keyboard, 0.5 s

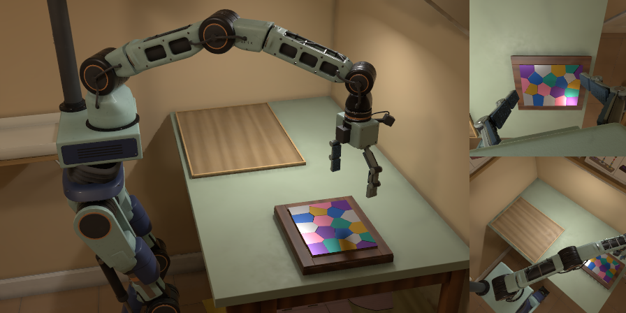R 277 758 1281, -1 100 0, 45 0 -90, 138. Base. Camera 907, -1 47 89, 100 3 0

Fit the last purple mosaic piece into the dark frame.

esc
